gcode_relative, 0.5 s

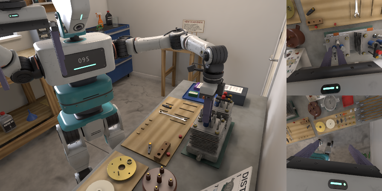R 417 -201 461, 0 0 -100, 0 -100 0, 128. L 577 325 187, 1 0 -100, -41 91 -1, 21. Base. Camera 953 -206 652, -73 46 -50, 55 83 -5

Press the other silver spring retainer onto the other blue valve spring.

T2 G91 G1 X-0.3 Y-0.8 Z16.4 A0.0 B0.0 C0.0 S0.1
